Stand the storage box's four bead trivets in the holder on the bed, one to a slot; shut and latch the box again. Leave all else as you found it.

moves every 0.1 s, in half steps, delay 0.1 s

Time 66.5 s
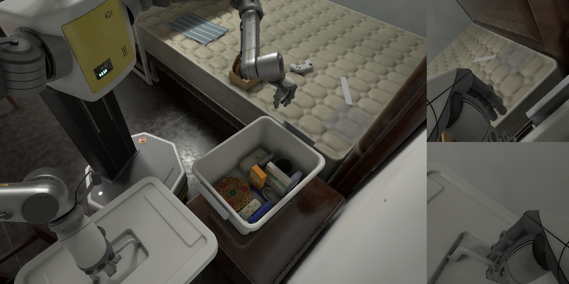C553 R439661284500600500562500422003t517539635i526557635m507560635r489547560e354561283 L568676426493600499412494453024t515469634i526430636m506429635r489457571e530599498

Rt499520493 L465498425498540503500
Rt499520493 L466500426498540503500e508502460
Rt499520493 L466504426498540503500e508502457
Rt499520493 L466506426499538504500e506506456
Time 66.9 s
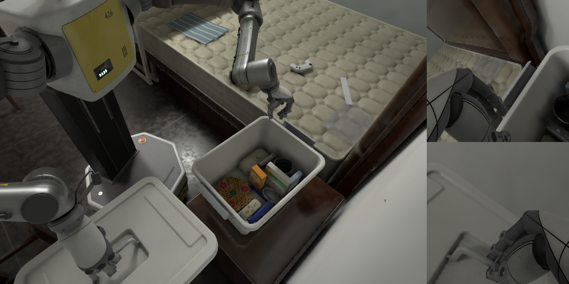C553 R439661284500600500562500422003t517539635i526557635m507560635r489547560e354561283 L561676410491600500403491479024t515469634i526430636m506429635r489457571e532600490

Rt499520493 L467512428501538506500e505510455
Rt499520493 L470516428500538507500e504508452
Rt499520493i497490496 L471520429500538507500
Rt499520493 L471522429503540507500
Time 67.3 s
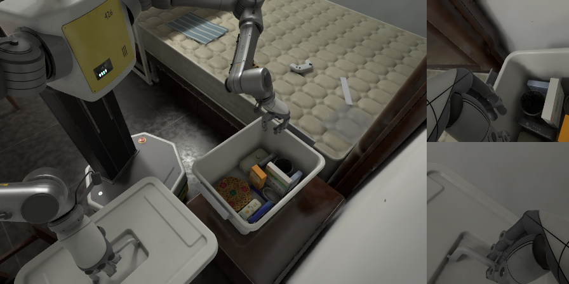C553 R439661284500600500562500422003t517539635i526557635m507560635r489547560e354561282 L554679394487599504401487506024t515469634i526430636m506429635r489457571e533602480

Rt499520493 L473528430504540508500
Rt499520492 L474532431506538509500
Rt499520492i497489495 L476538432506538509500
Rt499520492 L478542434507538507500e491516428
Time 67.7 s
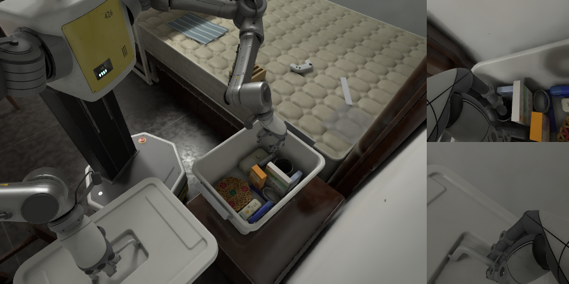C553 R439661284500600500562500422003t517540635i526558636m507560635r489547560e354561282 L549685380483598513408480533024t515469634i526430636m506429635r489457571e532605467

Rt499519493 L477548435507538507500e487518423
Rt499519493 L477558438507536507500e481528421
Rt498519493 L479578446504530508500e474546429
Rt498520493 L482596459504524505500e468560437
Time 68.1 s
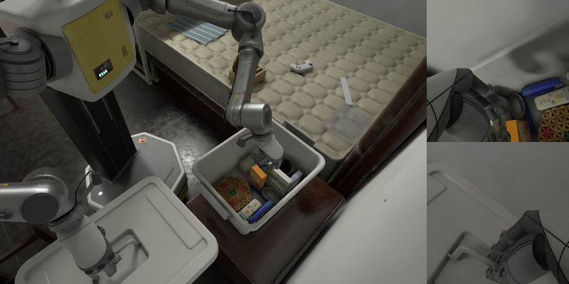C553 R439661284500600500562500422003t517540634i526558635m507560635r489547560e354561282 L544696367482596524421472554024t515469634i526430636m506429635r489457571e528611452

Rt498519493 L490608476502516504500e464570451
Rt498519493 L495612489e461574461
Rt498520493 L498614499e457578468
Rt498520493 L498602503e458570473
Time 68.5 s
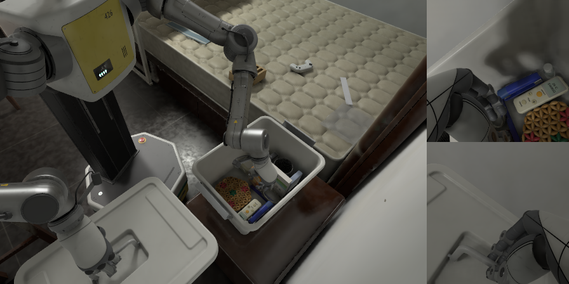C553 R439661284500600500562500422003t517540635i526558635m507560635r489547560e354561283 L542719362482594528428468561024t515469634i526430636m506429635r489457571e521625443

Rt498520493 L498560506
Rt498520493
Rt498520493
Rt498520493
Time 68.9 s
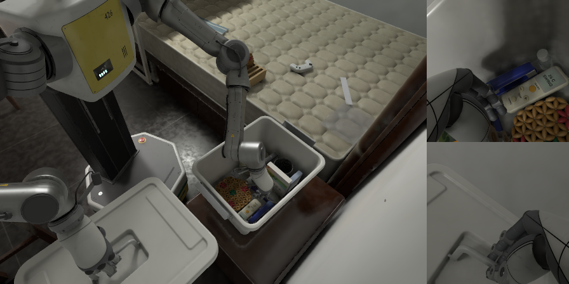C553 R439661284500600500562500422003t517540635i526558635m507560635r489547560e354561283 L542729362482595527427469561024t515469634i526430636m506429635r489457571e518630441

Rt498520493
Rt498520493
Rt498520493 L499498504
Rt498520493i498489496
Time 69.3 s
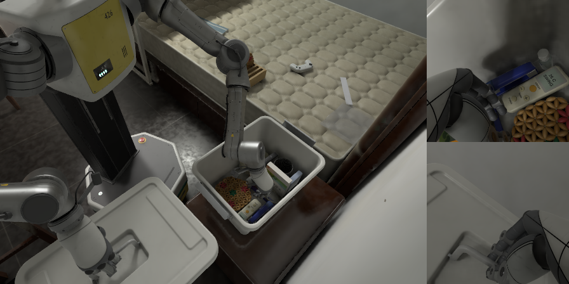C553 R439661284500600500562500422003t517540635i526558635m507560635r489547560e354561283 L542729362482595527427469561024t515469634i526430636m506429635r489457571e518630442

Rt498520493 L499498504
Rt498520493
Rt498520492
Rt498520492
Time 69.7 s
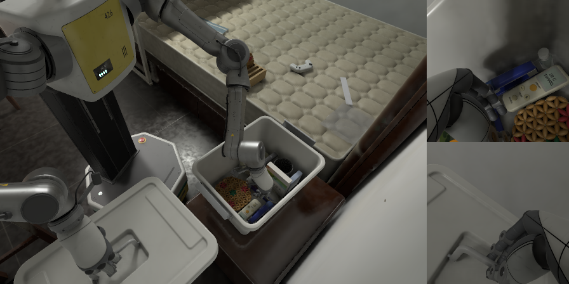C553 R439661284500600500562500422003t517540635i527558636m507560635r489547560e354561283 L542729362482595527427469561024t515469634i526430636m506429635r489457571e518630442

Rt498520492 L501518503
Rt498520492 L502546501
Rt498520492 L500554500
Rt498519492 L499538502
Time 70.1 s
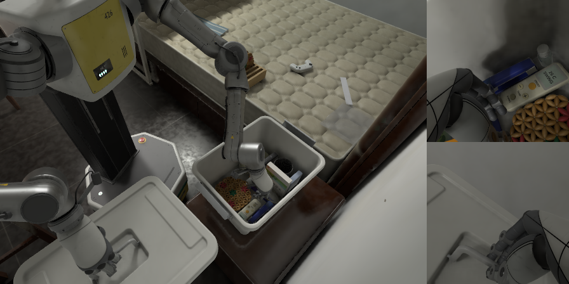C553 R439661284500600500562500422003t517540634i527558636m507560635r489547560e354561283 L542736362482595527427469561024t515469634i526430636m506429635r489457571e514635439

Rt498519493 L494518505
Rt498520493 L484506509
Rt498520493 L480502511i500497500
Rt498520493 L479500512
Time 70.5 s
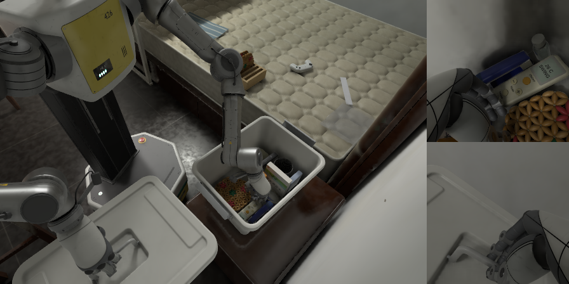C553 R439661284500600500562500422003t517540634i527558636m507560635r489547560e354561282 L541739363482595527427469561024t515469634i526430636m506429635r489457571e513637440

Rt498520493 L479498512
Rt498520493 L479498512500502500500
Rt498520492 L481498499500512500500i500501500
Rt498520492 L485498483500526500500e496490478
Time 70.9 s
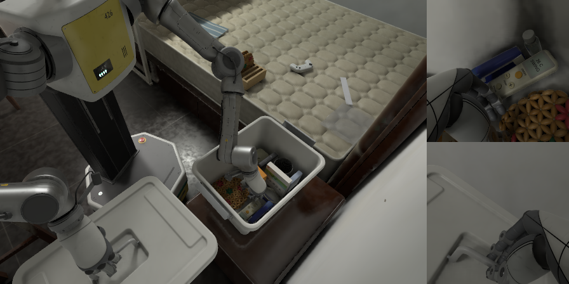C553 R439661284500600500562500422003t517540635i527558636m507560635r489547560e354561283 L537740365483595527428469562025t515469634i525429635m506429635r489457571e514637443

Rt498520492 L485496473500536500500
Rt498520493 L480496472500538500500
Rt498520493 L477498477500538500500i500503499
Rt498520493 L473498479499538502500i500505499
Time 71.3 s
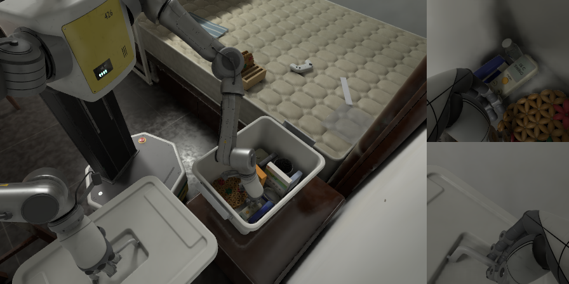C553 R439661284500600500562500422003t517540634i527558636m507560635r489547560e354561282 L534739360490595531444469577026t515469634i525426636m506430635r489457571e513635438

Rt498520492 L475500490499528502500
Rt498520492 L481500504i500506499
Rt498520492 L488500511i500507499m501499501
Rt498520492
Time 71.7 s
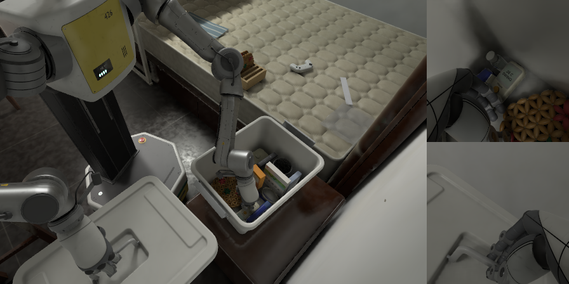C553 R439661284500600500562500422003t517540634i527558636m507560635r489547560e354561282 L531739358495595531457470585025t515469634i526427636m506430635r489457571e513635438

Rt498520493 Li500507498
Rt498520493 Li500508498
Rt498520493 L497502505502502501500i499508498
Rt498520492 L490502500502512501500
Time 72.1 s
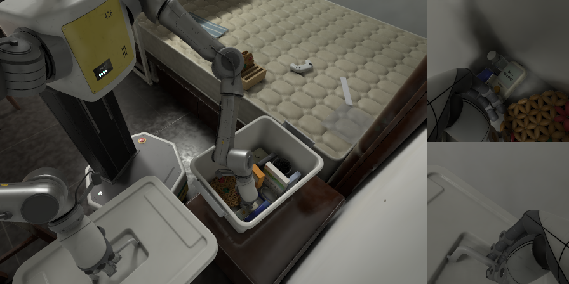C553 R439661284500600500562500422003t517540635i527558636m507560635r489547560e354561282 L531739358495595531457470585024t515469634i527428636m507431635r489457571e513634438

Rt498520492 L481500492500528500500m500498501
Rt498520492 L476500486500538500500i499507498m500497501
Rt498520492 L474500482499542502500m500495501e493484468
Rt498519493 L473500483501542503500e491484467
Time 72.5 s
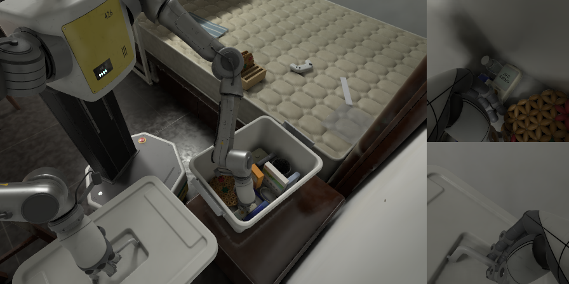C553 R439661284500600500562500422003t517540634i527558636m507560635r489547560e354561282 L528739355501595532474470592021t515469634i525431635m507432635r489457571e513632435

Rt498519493 L473500483502542501500m500494502e490488469
Rt498520493 L483500493500530500500i500499500m500493502e494494481
Rt498520493 L489500505i501496501
Rt498520492 L495500511501504503500i501495502m501492503
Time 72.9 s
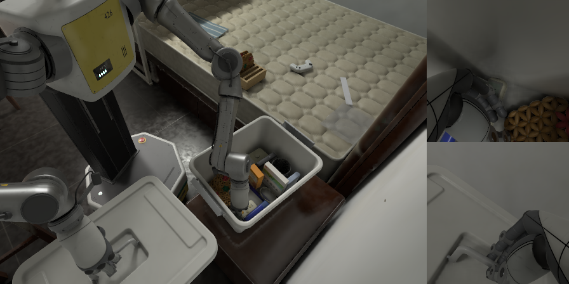C553 R439661284500600500562500422003t517540634i527558636m507560635r489547560e354561282 L524739353509595530497470595020t515469634i525434634m506432634r489457571e512630432

Rt498520492 L496500512503502502500
Rt498520492 L500496510505502506500
Rt498519492i496489495 L503492507506504509500
Rt498519493 L504484505507506515500
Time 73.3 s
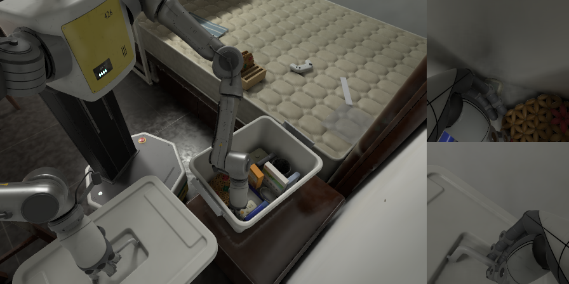C553 R439661284500600500562500422003t517540634i527558636m507560635r489547560e354561282 L524739354507595532500468595025t515469634i526429636m507427636r489457571e513629431

Rt498519493 L505476503511506520500
Rt498520493 L506468502513506526500m500502499
Rt498520493 L506464502514508529500m499504498
Rt498520493m499494497 L505466506514508529500
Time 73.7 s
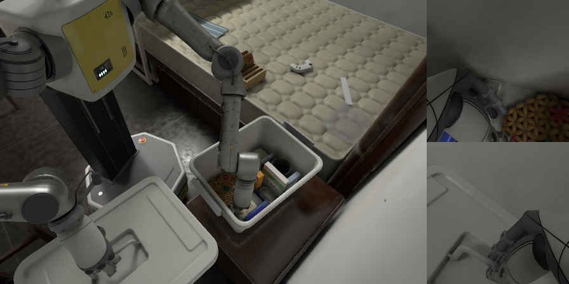C553 R439661284500600500562500422003t517540634i525558635m507559635r489547560e354561282 L525734354494592539510462592026t515469634i526430636m507426636r489457571e510628426

Rt498520493 L503470502510506524500m500503499
Rt498520493 L506468492506504519500e431528435
Rt498520493 L497480508509502516500e420536433
Rt498519493 L487498525511500512500e440524456
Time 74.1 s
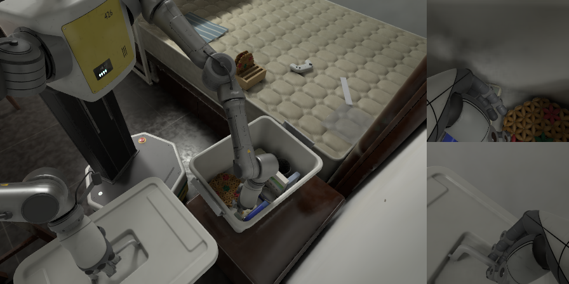C553 R439661284500600500562500422003t517540634i525558635m506559635r489547560e354561283 L526728353482588544520459589024t515469634i526430636m507429635r489457571e498633415

Rt498519493 L489502524e474508482
Rt498519493 Le493500495
Rt498519493
Rt497519493
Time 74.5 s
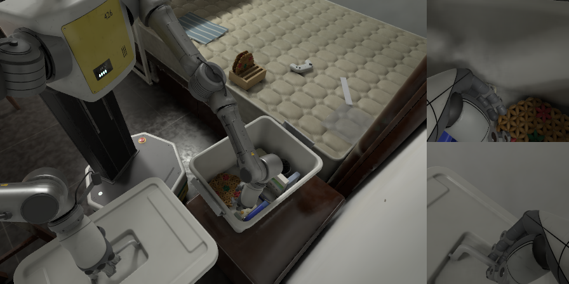C553 R439661284500600500562500422003t517540634i525558635m506559635r489547560e354561282 L525728356478585548522457587024t515469634i526430636m507430635r489457571e495633413

Rt497519493 L497496505
Rt497519493
Rt497519493
Rt497519493
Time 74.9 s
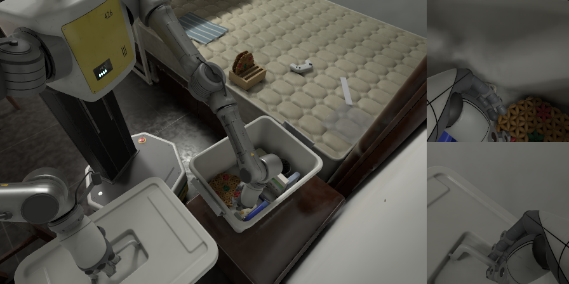C553 R439661284500600500562500422003t517540634i525558635m506559635r489547560e354561282 L525729356478585548522456587024t515469634i526430636m507430635r489457571e495633413

Rt497519493
Rt497519493 L505494503498494496500e532510542
Rt497519493 L504496508497484491500
Rt497519493 L503496517497476486500
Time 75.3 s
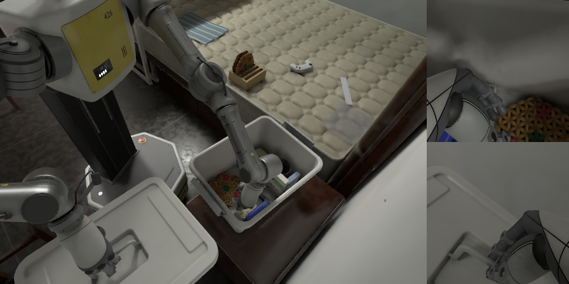C553 R439661283500600500562500422003t517540634i525558635m506559635r489547560e354561282 L526728356479586547518456588024t515469634i526430636m507430635r489457571e502636421

Rt496519493 L502498518497472483500e553508582
Rt496519493 L505498513495468482500e539502563
Rt496519493 L508500513495466482500e530502552
Rt496519493 L508498513496466481500
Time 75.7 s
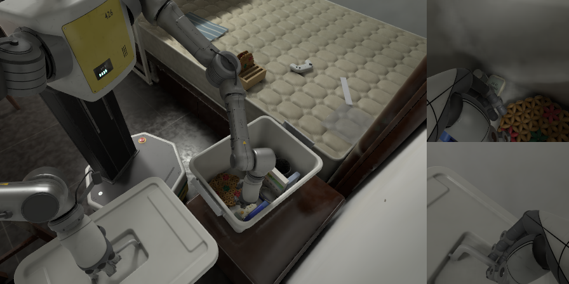C553 R439661284500600500562500422003t517540634i525558635m506559635r489547560e354561282 L527728358480589541494457590024t515469634i526430636m507430635r489457571e512637437

Rt496519493 L508498513496466481500
Rt496519493 L508498513496466481500
Rt496519493 L510500514496466481500
Rt496519493 L509500511496468481500
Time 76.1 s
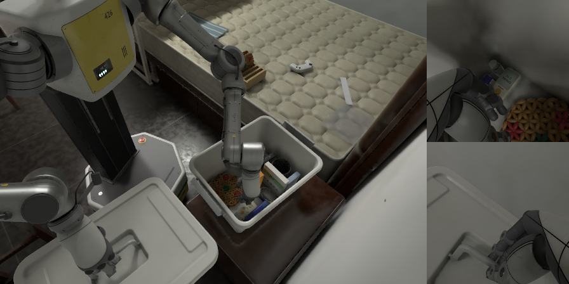C553 R439661284500600500562500422003t517540634i525558635m506559635r489547560e354561282 L529729360484592535467461586024t515469634i526430636m507430635r489457571e514638446

Rt496519493 L509498511496468481500
Rt495519493 L508498510498468482500
Rt495519493i498489496 L504498508498478489500
Rt495519493 L501500506499490494500
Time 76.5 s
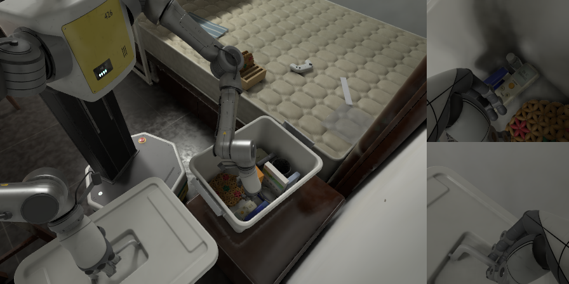C553 R439661284500600500562500422003t517540634i525558635m506559635r489547560e354561282 L532729362489595530444469577024t515469634i526430636m507430635r489457571e513642449

Rt495519493
Rt495519493
Rt495519492 L500500500
Rt495519492 L502524501
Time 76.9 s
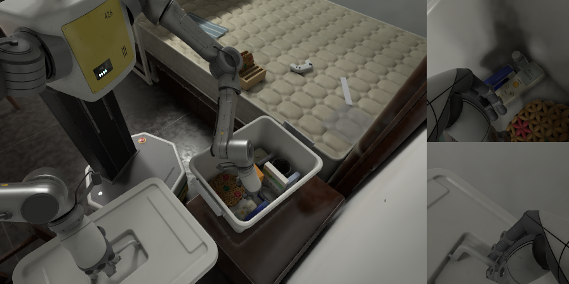C553 R439661284500600500562500422003t517540634i525559636m506559635r489547560e354561282 L532729362489595530442470576024t515469634i526430636m507430635r489457571e513643450

Rt495519493 L502552501
Rt495519493 L501554503499500502500
Rt495519493 L498536503
Rt494519493 L492516509500500500500e495504497
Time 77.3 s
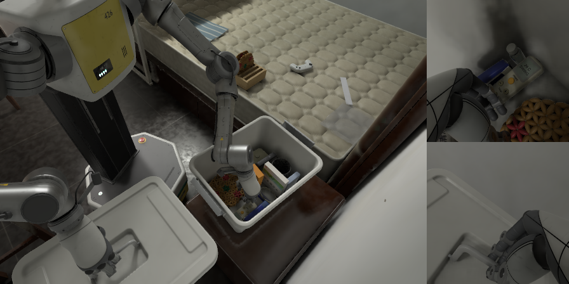C553 R439661284500600500562500422003t517540634i525558636m506559635r489547560e354561282 L532738362488595530442469576024t515469634i526430636m507430635r489457571e509647447

Rt494519493 L485504514
Rt494519493 L489498512
Rt494519493
Rt494519493
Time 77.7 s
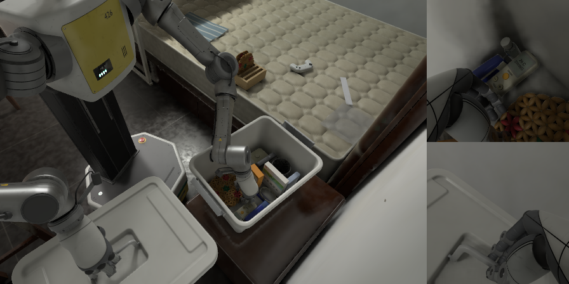C553 R439661284500600500562500422003t517540634i525558636m506559635r489547560e354561282 L530739363489595530442469576026t515469634i526426636m507430635r489457571e509647448

Rt494519493 Li499505498
Rt494519493
Rt494519493 L497498505i499506498
Rt494519493 L495496507501502503500
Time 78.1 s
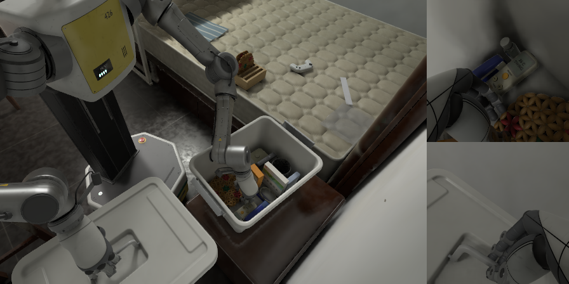C553 R439661284500600500562500422003t517540634i525558636m506559635r489547560e354561282 L530739363489595530442469576026t515469634i526426635m507430635r489457571e509647448

Rt494519493 L495492507500504507500i499507498
Rt494519493 L498488506498504513500i499508498
Rt494519493 L503480507496506517500i498508499
Rt494519493 L504474508494506523500
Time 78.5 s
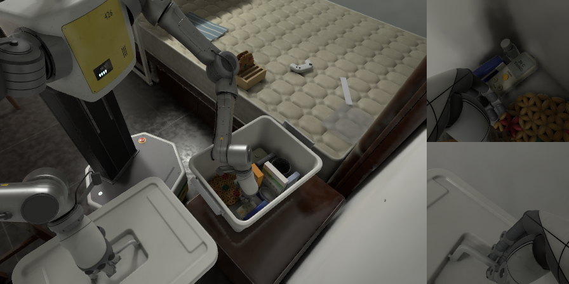C553 R439661284500600500562500422003t517540634i525558636m506559635r489547560e354561282 L530738364483594529446467577025t515469634i526428635m507430635r489457571e511645450

Rt494519493 L503470509494508530500i499508499
Rt494519493 L502468511493508534500
Rt494519493 L501466513494508537500
Rt494519493 L499466512494506537500
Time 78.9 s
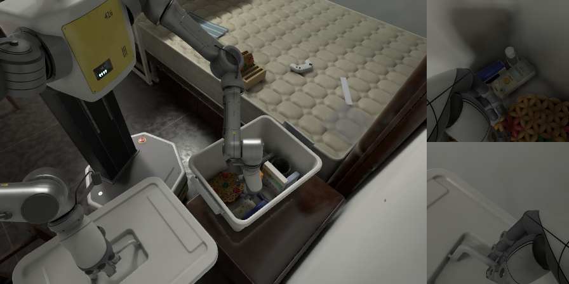C553 R439661284500600500562500422003t517540634i525558636m506559635r489547560e354561282 L530732365466590526457460581024t515469634i525430635m507430635r489457571e515640451

Rt494519493 L498468513493506539500
Rt494519493 L495470514490504539500
Rt494519493 L494476515488498538500
Rt494519493 L491482516488494535500i500504499
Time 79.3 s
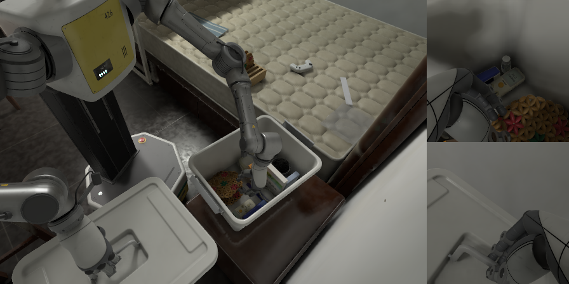C553 R439661284500600500562500422003t517540634i525558636m506559635r489547560e354561283 L529725366445580522471456585023t515469634i525432635m507430635r489457571e516639450

Rt494519493 L490486518488484531500
Rt494519493 L489490516490474522500i500502499
Rt494519493 L487494515494468513500e505512559
Rt494519493 L486496513498464506500i500501499e506508565
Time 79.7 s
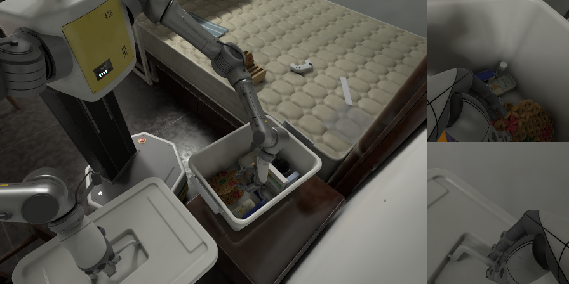C553 R439661284500600500562500422003t517540634i525558636m506559635r489547560e354561283 L527722368429570507467458584022t515469634i526432635m507430635r489457571e516642459

Rt494519493 L486498510503462499500i499500500e506506562
Rt494519493 L487502505505460496500e504504554
Rt494519493 L487500501513464492500e506496533
Rt494519493 L487500498520468489500i500499501
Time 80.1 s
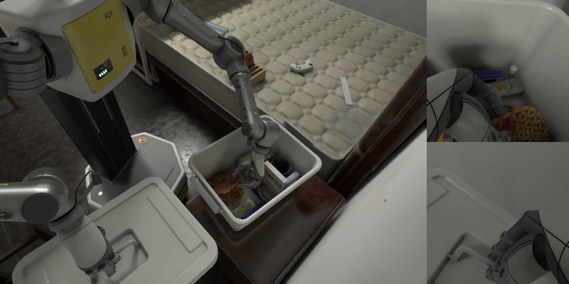C553 R439661284500600500562500422003t517540634i525558636m506559635r489547560e354561283 L526722369430571490446456572023t515469634i525432635m507429635r489457571e517642470

Rt494519493 L489498495527476485500
Rt494519493 L487498494531486483500
Rt494519493 L487500491534498482500i501499501m499502500
Rt494519493 L487502491534506482500
